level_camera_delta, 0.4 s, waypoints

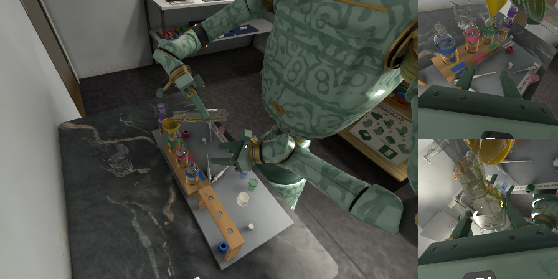R 14 406 465, 56 55 -62, 9 71 70, 72. L 61 524 418, -79 52 34, 39 0 92, 56. Base. Camera 607, 4 74 67, 100 -6 0

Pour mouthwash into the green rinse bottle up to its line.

R499499500500500498490 L500500500500500500499 B500500500
